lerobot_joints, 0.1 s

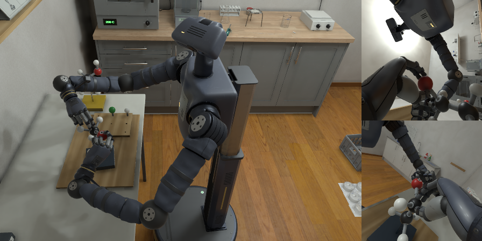R joints 62 15 -39 67 111 -101 -59, 510 -24 224, -35 32 -88, -31 85 43, 17, tips 15 31 125, 24 62 125, 7 63 125, -10 40 66, -22 39 60. L joints 45 36 -56 79 -11 88 23, 455 55 225, 5 -100 6, 81 0 -59, 32, tips 15 -22 124, 24 -69 125, 6 -69 125, -10 -43 56, -22 -42 51. Torso joints 745. Base. Camera 284 908 1038, -13 -75 -65, -99 14 4
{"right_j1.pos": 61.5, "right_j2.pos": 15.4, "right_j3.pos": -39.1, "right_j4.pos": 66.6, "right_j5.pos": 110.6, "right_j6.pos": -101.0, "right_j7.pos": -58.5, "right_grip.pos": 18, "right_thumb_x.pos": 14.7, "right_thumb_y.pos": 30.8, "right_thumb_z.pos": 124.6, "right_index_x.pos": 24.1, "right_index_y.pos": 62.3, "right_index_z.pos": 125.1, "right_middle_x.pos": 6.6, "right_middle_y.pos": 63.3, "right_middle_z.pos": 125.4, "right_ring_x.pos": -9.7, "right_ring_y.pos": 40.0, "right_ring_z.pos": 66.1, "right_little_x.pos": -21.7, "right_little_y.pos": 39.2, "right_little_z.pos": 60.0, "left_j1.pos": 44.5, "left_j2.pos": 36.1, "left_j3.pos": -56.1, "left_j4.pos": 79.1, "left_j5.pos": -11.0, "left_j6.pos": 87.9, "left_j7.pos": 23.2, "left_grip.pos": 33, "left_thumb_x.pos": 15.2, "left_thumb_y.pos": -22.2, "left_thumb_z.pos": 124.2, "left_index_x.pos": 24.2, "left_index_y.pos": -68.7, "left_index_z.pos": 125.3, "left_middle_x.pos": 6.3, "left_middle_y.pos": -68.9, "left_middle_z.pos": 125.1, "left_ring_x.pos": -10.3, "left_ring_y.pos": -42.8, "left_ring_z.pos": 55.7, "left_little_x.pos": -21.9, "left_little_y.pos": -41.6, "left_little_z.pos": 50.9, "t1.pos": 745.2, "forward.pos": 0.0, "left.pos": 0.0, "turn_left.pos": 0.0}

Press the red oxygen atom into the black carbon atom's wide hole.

{"right_j1.pos": 61.5, "right_j2.pos": 15.4, "right_j3.pos": -39.1, "right_j4.pos": 66.6, "right_j5.pos": 110.5, "right_j6.pos": -101.1, "right_j7.pos": -58.6, "right_grip.pos": 15, "right_thumb_x.pos": 14.3, "right_thumb_y.pos": 31.5, "right_thumb_z.pos": 124.3, "right_index_x.pos": 24.1, "right_index_y.pos": 62.3, "right_index_z.pos": 125.1, "right_middle_x.pos": 6.5, "right_middle_y.pos": 60.4, "right_middle_z.pos": 124.1, "right_ring_x.pos": -9.8, "right_ring_y.pos": 39.9, "right_ring_z.pos": 66.2, "right_little_x.pos": -21.5, "right_little_y.pos": 39.3, "right_little_z.pos": 60.1, "left_j1.pos": 45.1, "left_j2.pos": 36.1, "left_j3.pos": -56.4, "left_j4.pos": 78.9, "left_j5.pos": -11.4, "left_j6.pos": 88.2, "left_j7.pos": 23.7, "left_grip.pos": 17, "left_thumb_x.pos": 17.1, "left_thumb_y.pos": -44.0, "left_thumb_z.pos": 118.2, "left_index_x.pos": 22.5, "left_index_y.pos": -57.9, "left_index_z.pos": 122.6, "left_middle_x.pos": 5.9, "left_middle_y.pos": -57.9, "left_middle_z.pos": 121.3, "left_ring_x.pos": -10.5, "left_ring_y.pos": -43.2, "left_ring_z.pos": 55.5, "left_little_x.pos": -21.5, "left_little_y.pos": -41.6, "left_little_z.pos": 50.8, "t1.pos": 745.2, "forward.pos": 0.0, "left.pos": 0.0, "turn_left.pos": 0.0}
